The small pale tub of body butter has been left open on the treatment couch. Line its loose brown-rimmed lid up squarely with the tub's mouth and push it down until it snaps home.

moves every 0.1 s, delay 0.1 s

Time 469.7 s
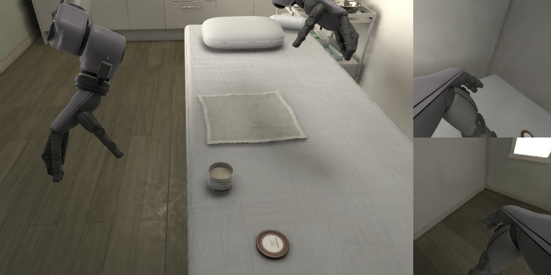C536 R444602371532585457408517464096t515488623i526605624m505606625r484606622l460602603e430522472 L568569435471566431407498537096t515512623i526395624m505394625r484394622l460398603e553509552

hold
B501500503
B502499510
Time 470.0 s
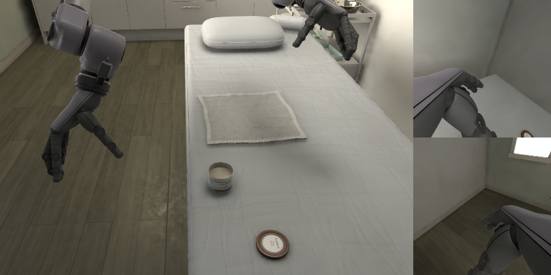C536 R445602371532585458408517464096t515488623i526605624m505606625r484606622l460602603e430522472 L569569435471566431407498537096t515512623i526395624m505394625r484394622l460398603e553509552

B504498521
B506497533
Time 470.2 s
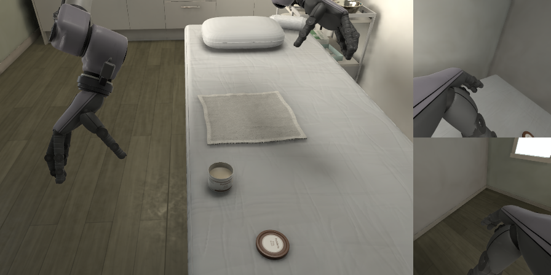C536 R447602370533585458409517463096t515488623i526605624m505606625r484606622l460602603e430522471 L570569436473566430406498535096t515512623i526395624m505394625r484394622l460398603e553509553

B509496543
B511496552
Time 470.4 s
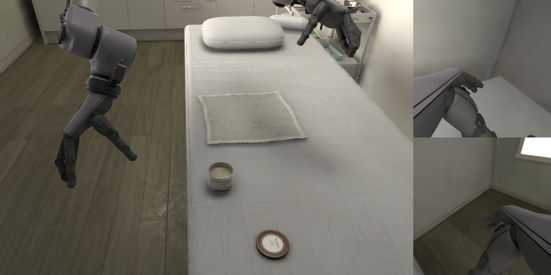C536 R454602367535585460411517458096t515488623i526605624m505606625r484606622l460602603e432522468 L573569440476566429405498530096t515512623i526395624m505394625r484394622l460398603e550509555

B512495560
B514495567
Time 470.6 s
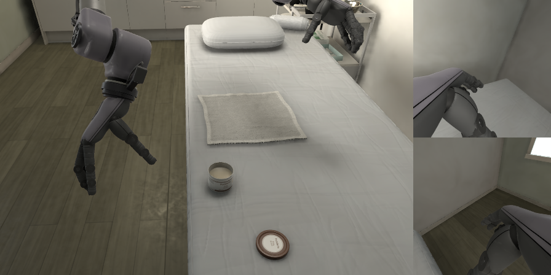C536 R464602363538585463415517451096t515488623i526605624m505606625r484606622l460602603e434522463 L577569446482566427403498522096t515512623i526395624m505394625r484394622l460398603e546509558

B515494573
B516494577
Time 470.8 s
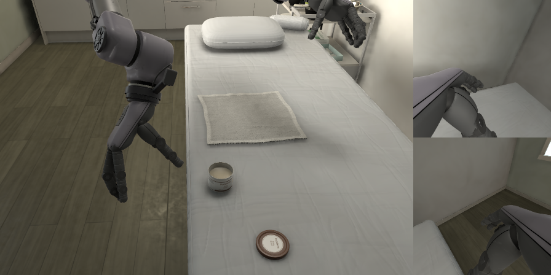C536 R479602360542585467420517442096t515488623i526605624m505606625r484606622l460602603e438522456 L583569454490566426401498512096t515512623i526395624m505394625r484394622l460398603e540509562

B516493580
B517493582
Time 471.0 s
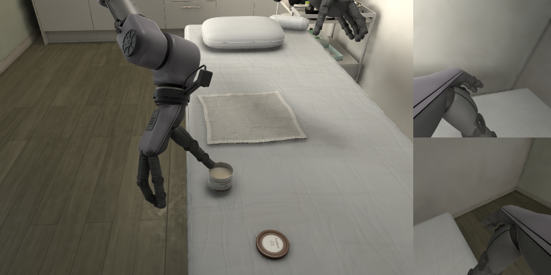C536 R495602358545585472427517434096t515488623i526605624m505606625r484606622l460602603e444522449 L587569463498566425400498501096t515512623i526395624m505394625r484394622l460398603e533509566

B517494583
B517494580
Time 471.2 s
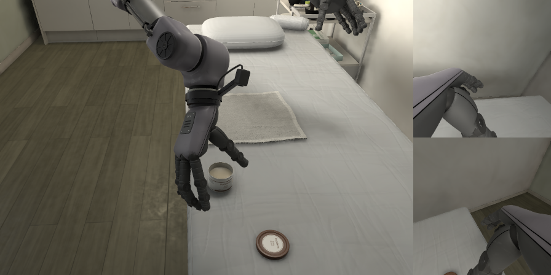C536 R512602358548585478436517425096t515488623i526605624m505606625r484606622l460602603e450522442 L591569474507566426401498489096t515512623i526395624m505394625r484394622l460398603e525509569

B516494577
B515494573
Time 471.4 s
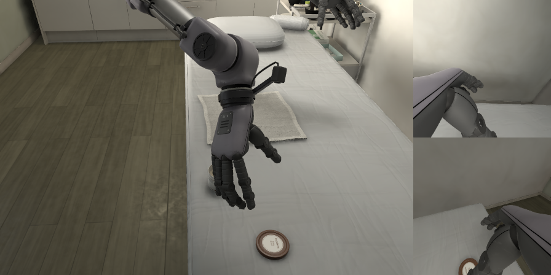C536 R533602361551585485448517416096t515488623i526605624m505606625r484606622l460602603e461522434 L594569487518566427403498474096t515512623i526395624m505394625r484394622l460398603e512509572

B513495566
B512495559
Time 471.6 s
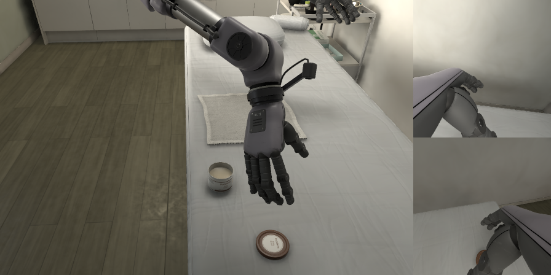C536 R544602364552585489454517413096t515488623i526605624m505606625r484606622l460602603e465522431 L595569494524566429406498467096t515512623i526395624m505394625r484394622l460398603e508509572

B510496552
B509497543
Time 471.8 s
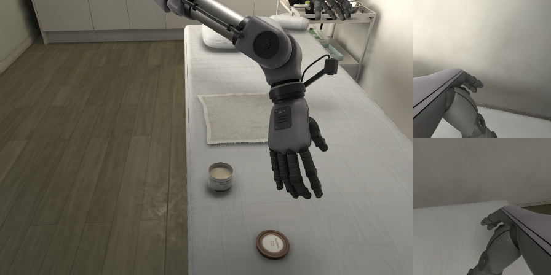C536 R557602369553585494463517408096t515488623i526605624m505606625r484606622l460602603e474522427 L595569503531566432410498457096t515512623i526395624m505394625r484394622l460398603e499509572

B506497531
B504497520
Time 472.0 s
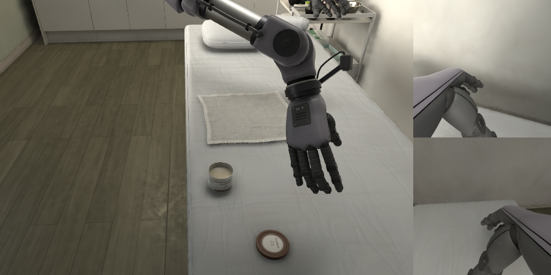C536 R563602371553585496467517407096t515488623i526605624m505606625r484606622l460602603e476522426 L595569507534566433411498454096t515512623i526395624m505394625r484394622l460398603e497509572

B502498511
hold
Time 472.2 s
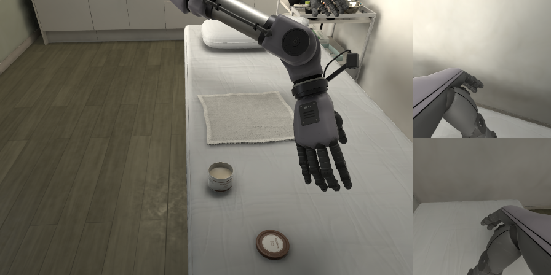C536 R566602373553585498470517406096t515488623i526605624m505606625r484606622l460602603e478522425 L594569509535566434413498451096t515512623i526395624m505394625r484394622l460398603e494509572

hold
hold
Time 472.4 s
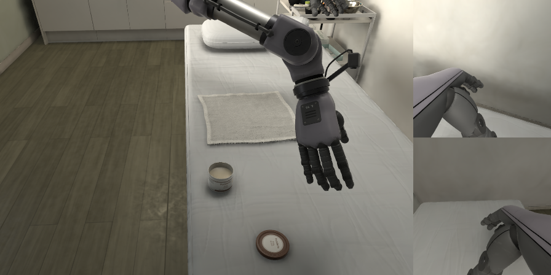C536 R566602373553585498470517406096t515488623i526605624m505606625r484606622l460602603e479522425 L595569510536566434413498451096t515512623i526395624m505394625r484394622l460398603e494509572

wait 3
Rm500490500r500497501
Rm500466493r502477499l503488505
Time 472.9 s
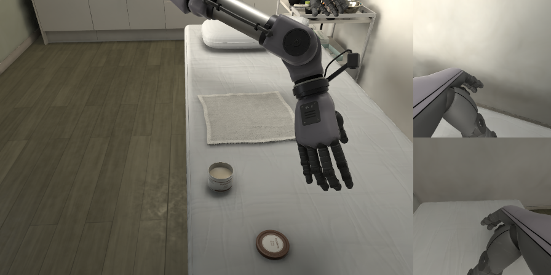C536 R566602373553585498470517406096t515488623i526605624m505606625r484606622l460602603e479522425 L595569510536566434413498451096t515512623i526395624m505394625r484394622l460398603e494509572

Rm500445471r505443480l509458503
Ri500499500m500451457r504440455l513438480
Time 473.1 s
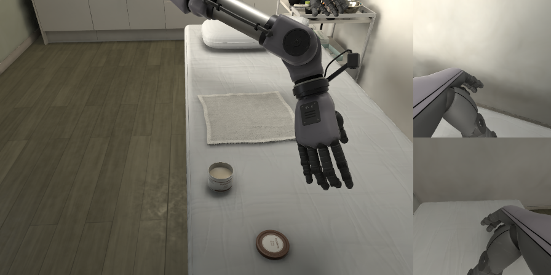C536 R566602373553585498470517406096t515488623i526605624m505593625r485599623l461600605e479522425 L595569510536566434413498451096t515512623i526395624m505394625r484394622l460398603e494509572

Rm500473461r502461450l509452455
Rl504479456
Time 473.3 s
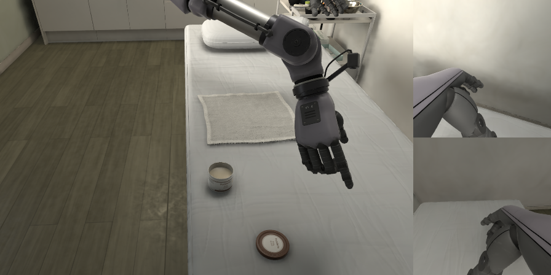C536 R566602373553585498470517406076t515488623i526605625m505552599r488551603l469559605e479522425 L595569510536566434413498451096t515512623i526395624m505394625r484394622l460398603e494509572

Rm500498493l500498475
Rm500499495r500500494
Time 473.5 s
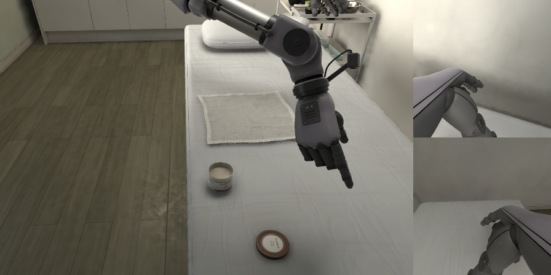C536 R566602373553585498470517406071t515488623i526604625m505544579r489539572l473537568e479522425 L595569510536566434413498451096t515512623i526395624m505394625r484394622l460398603e494509572

R498501499m500500496r500501496l500500497
R491502496499499501500
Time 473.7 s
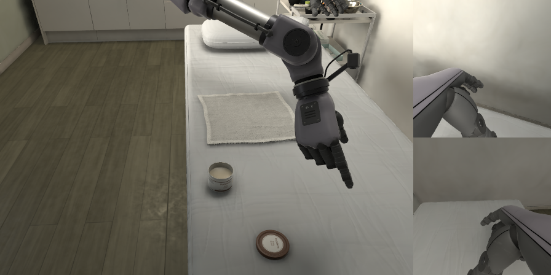C536 R566602373553585498470517406071t515488623i526604624m505543577r489539569l473538561e479522425 L595569510536566434413498451096t515512623i526395624m505394625r484394622l460398603e494509572

R481505492498498503500
R470509489497498504500
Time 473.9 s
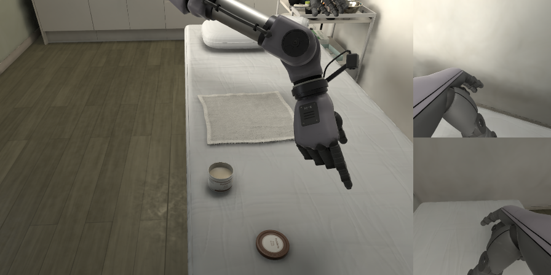C536 R565602372553585498470516406071t515488623i526604624m505544574r489540567l473538560e478522425 L595569510536566434413498451096t515512623i526395624m505394625r484394622l460398603e494509572

R464511487497498504500
R461512485497497505500
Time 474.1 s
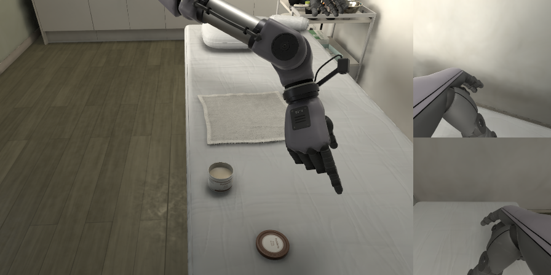C536 R559604370550586497471513405071t515488623i526604624m505544574r489540566l473538560e473523425 L595569510536566434413498451096t515512623i526395624m505394625r484394622l460398603e494509572

R463513484496497505500
R464515485496497505500
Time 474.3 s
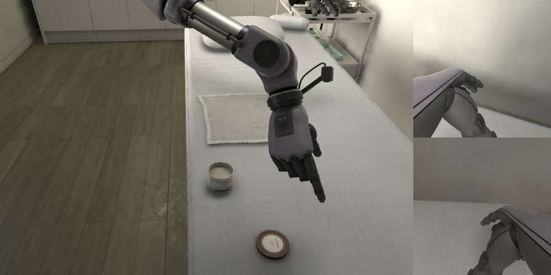C536 R550606367547588496473510404071t515488623i526604624m505544574r489540566l473538560e467525424 L594569510536566434413498451096t515512623i526395624m505394625r484394622l460398603e494509572

R465517486496497505500
R472516489497498504500
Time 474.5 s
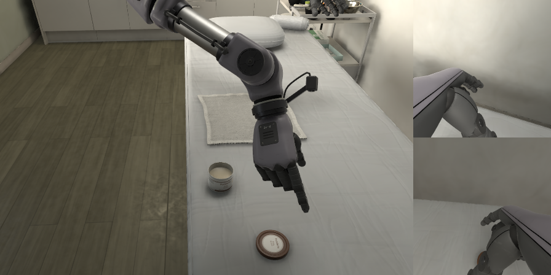C536 R542609363544590494475506403071t515488623i526604624m505544574r489540566l473538560e463525423 L595569510536566434413498451096t515512623i526395624m505394625r484394622l460398603e494509572

R479516492498498504500
R488514495
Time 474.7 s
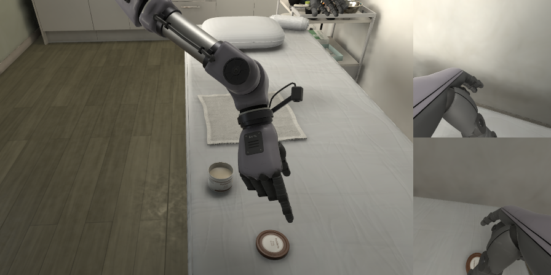C536 R536613361541591493476503403071t515488623i526604624m505544574r489540566l473538560e460525421 L594569510536566434413498451096t515512623i526395624m505394625r484394622l460398603e494509572

R494511497499499502500
R498506499
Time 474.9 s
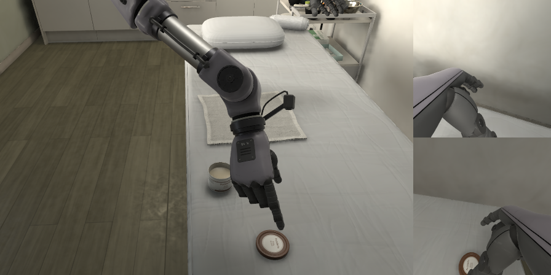C536 R533616360539592493477502403071t515488623i526604624m505544574r489540566l473538560e459525420 L595569510536566434413498451096t515512623i526395624m505394625r484394622l460398603e494509572

hold
hold
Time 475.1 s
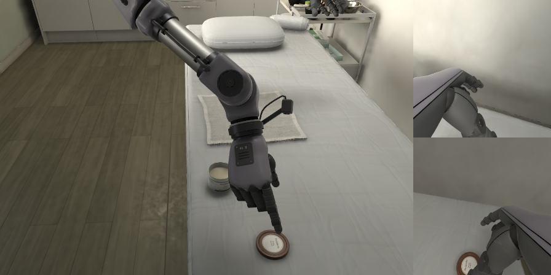C536 R532618359539592493478501402071t515488623i526604624m505544574r489540566l473538560e460525419 L595569510536566434413498451096t515512623i526395624m505394625r484394622l460398603e494509572

hold
R500502500e499503501 L500503500
R500509500e499510501 L500509500e500509500
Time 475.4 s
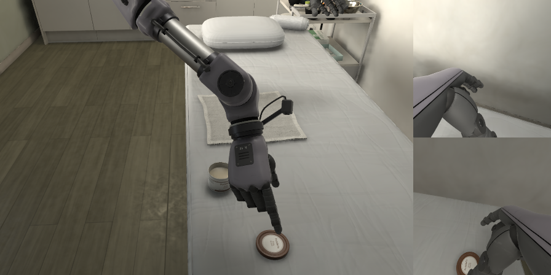C536 R532618359538592492478501403071t515488623i526604624m505544574r489540566l473538560e460525419 L595569510536566434413498451096t515512623i526395624m505394625r484394622l460398603e494509572

R500517500e500517501 L500517500e500517500
R500524500e502521500 L500524500e501522500
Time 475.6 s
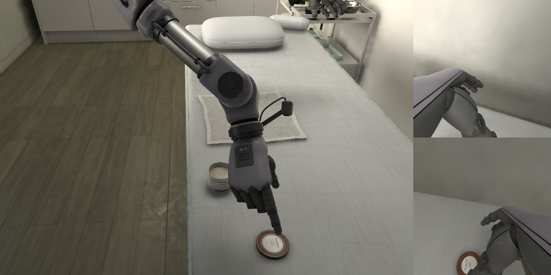C536 R532620359538592493478501403071t515488623i526604624m505544574r489540566l473538560e461529419 L595572509536566434413498451096t515512623i526395624m505394625r484394622l460398603e494512572

R500529500e505522498 L500529500e502524499
R500527500e504522499 L500527500e502523500
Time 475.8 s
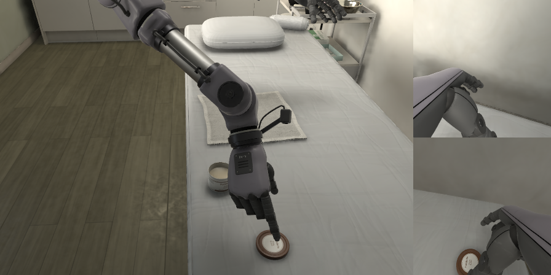C536 R532624359538592492478501403071t515488623i526604624m505544574r489540566l473538560e461531419 L595576509536566434413498451096t515512623i526395624m505394625r484394622l460398603e494515571

R500521500e500521501 L500521500e500521501
R500521500e499521501 L500521500e500521500
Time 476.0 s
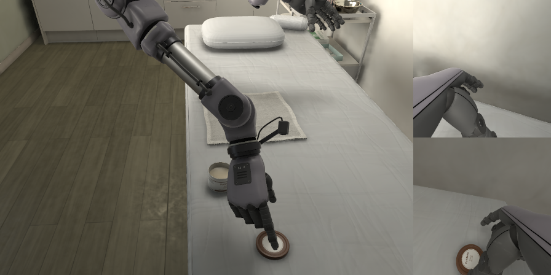C536 R532631359539592492478501403071t515488623i526604624m505544574r489540566l473538560e462538419 L595583509536566434413498451096t515512623i526395624m505394625r484394622l460398603e495522571

R500521500e499522501 L500521500e500521500
R500519500e498522501 L500520500e499521501
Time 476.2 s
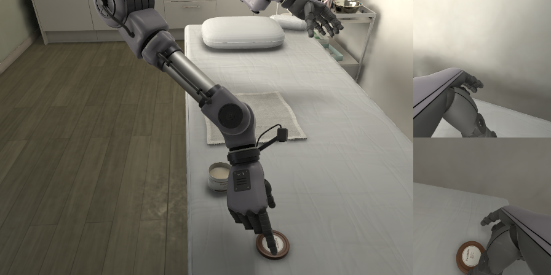C536 R532635360538592493478501403071t515488623i526604624m505544574r489540566l473538560e462540419 L595586509536566434413498451096t515512623i526395624m505394625r484394622l460398603e495524571

R500515500e495522503 L500515500e498519502
R500508500e495515502 L499508500e498512501
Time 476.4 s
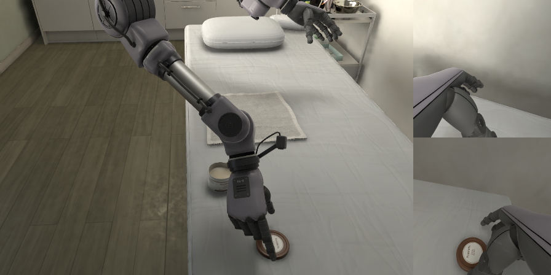C536 R532639360539592493478501403071t515488623i526604624m505544574r489540566l473538560e461545419 L595591509536566434413498451096t515512623i526395624m505394625r484394622l460398603e494529571

hold
R500500500 L500500500
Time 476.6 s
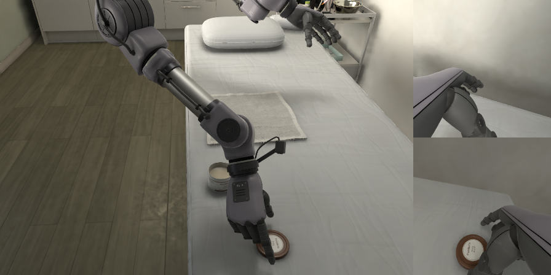C536 R532641360538592493478501403071t515488623i526604624m505544574r489540566l473538560e460549419 L594593509536566434413498451096t515512623i526395624m505394625r484394622l460398603e494532572

hold
hold
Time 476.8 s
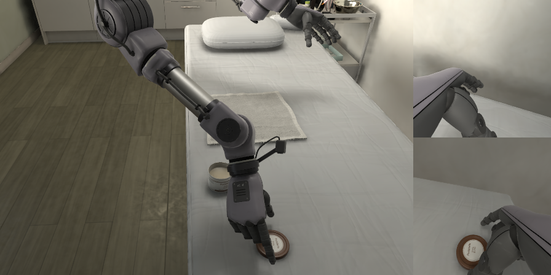C536 R532641360538592493478501403071t515488623i526604624m505544574r489540566l473538560e460549419 L594592509536566434413498451096t515512623i526395624m505394625r484394622l460398603e494532572

R501505501
R502510502
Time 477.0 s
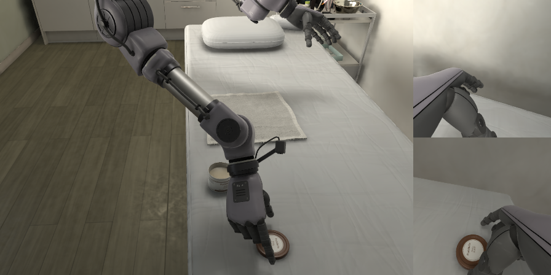C536 R532641360538592492478501403071t515488623i526604624m505544574r489540566l473538560e461548419 L594592509536566434413498451096t515512623i526395624m505394625r484394622l460398603e494532572

R502512502
R501511501
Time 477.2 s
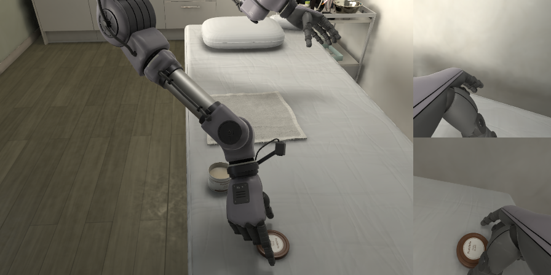C536 R533643360538592493478501403071t515488623i526604624m505544574r489540566l473538560e462548419 L594592509536566434413498451096t515512623i526395624m505394625r484394622l460398603e494532572

R500508501 L500500500
R501505500
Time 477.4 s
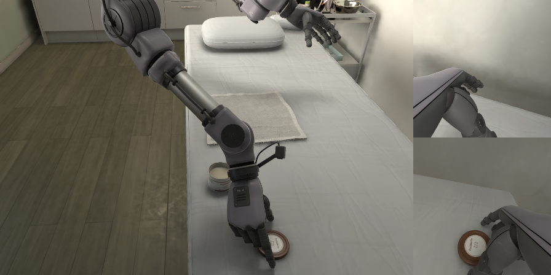C536 R533646360539592493478501403071t515488623i526604624m505544574r489540566l473538560e464548418 L595592509536566434413498451096t515512623i526395624m505394625r484394622l460398603e494532572

R500503500
hold
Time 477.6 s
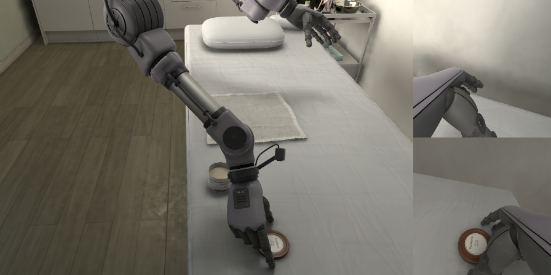C536 R533647360539592493478501403071t515488623i526604624m505544574r489540566l473538560e466547417 L595592510536566434413498451096t515512623i526395624m505394625r484394622l460398603e494532572

hold
hold
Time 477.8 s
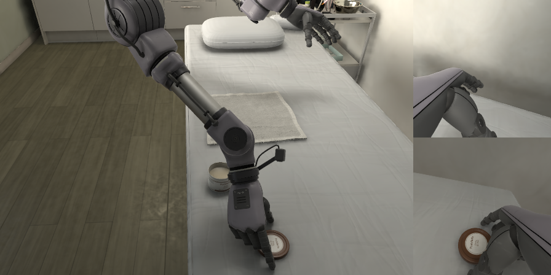C536 R533647360539592493478502403072t515488623i526604624m505544574r489540566l473538560e466547417 L594592509536566434413498451096t515512623i526395624m505394625r484394622l460398603e494532572

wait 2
R500501500
R500502500
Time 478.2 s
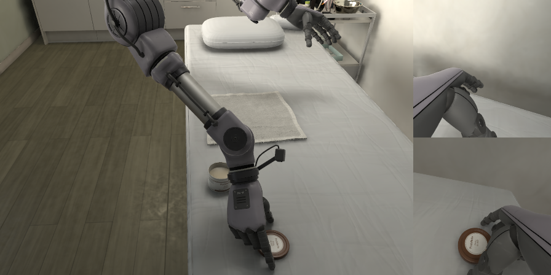C536 R533647360539592493478502403072t515487623i526604624m505544574r489540566l473538560e466547417 L595592510536566434413498451096t515512623i526395624m505394625r484394622l460398603e494532572

R500503500
R500500500
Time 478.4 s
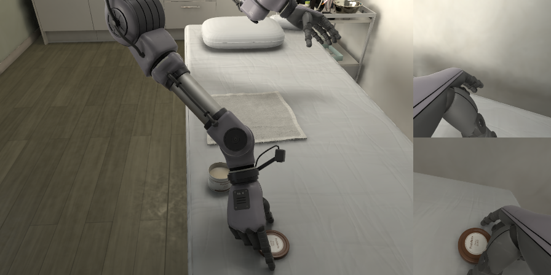C536 R533647360539592493478502403072t515487623i526604624m505544574r489540566l473538560e466547417 L595592509536566434413498451096t515512623i526395624m505394625r484394622l460398603e494532572

Rt499502501
R500500501
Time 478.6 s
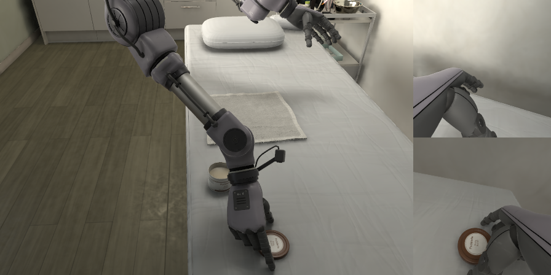C536 R533647360539592493478502402072t515487623i526604624m505544574r489540566l473538560e466547417 L595592509536566434413498451096t515512623i526395624m505394625r484394622l460398603e494532572

hold
hold
hold
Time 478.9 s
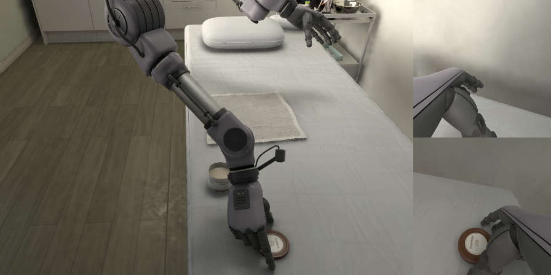C536 R533647360539592493478502403072t515487623i526604624m505544574r489540566l473538560e466547417 L595592509536566434413498451096t515512623i526395624m505394625r484394622l460398603e494532572

R500499501499500500500t499502500
Rt500504501i500494501
Rt500507501i499491501
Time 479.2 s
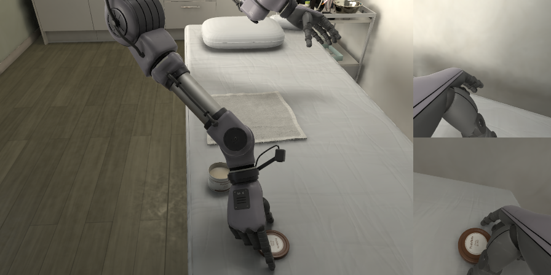C536 R533647360539592492478501403071t515488623i526604624m505544574r489540566l473538560e466547417 L595592509536566434413498451096t515512623i526395624m505394625r484394622l460398603e494532572

Rt500507502i499492501
Rt500506501i499494500
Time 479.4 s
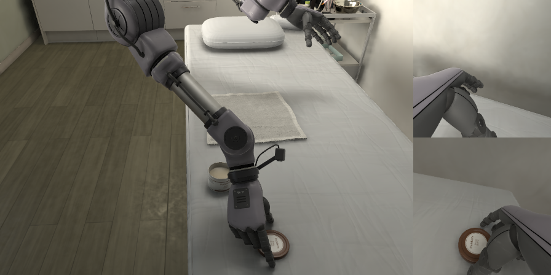C536 R533647360539592492478501403066t515490623i525599625m505544574r489540566l473538560e466547418 L595592510536566434413498451096t515512623i526395624m505394625r484394622l460398603e494532572

Rt500505501i500494500
R499500499
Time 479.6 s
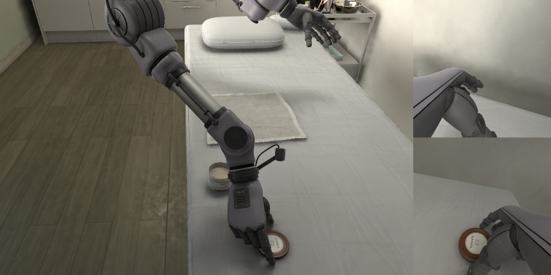C536 R533647361539592492478501402062t515492623i525594625m505544574r489540566l473538560e466547418 L595592510536566434413498451096t515512623i526395624m505394625r484394622l460398603e494532572

Ri500494500
Rt500507500i500494500
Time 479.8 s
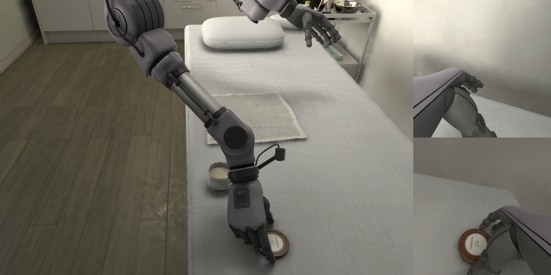C536 R533647361539592492478501402061t515491624i525591625m505544574r489540566l473538560e466547418 L595592510536566434413498451096t515512623i526395624m505394625r484394622l460398603e494532572

Rt499509501i499494500
Rt499509501i499494500
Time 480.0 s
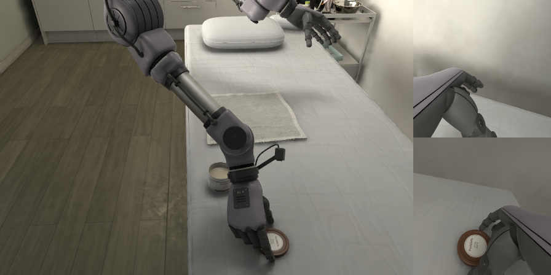C536 R533647360539592493478501403059t516492623i524588625m505544574r489540566l473538560e465547418 L595592510536566434413498451096t515512623i526395624m505394625r484394622l460398603e494532572

Rt499509501i499494500
Ri499495500
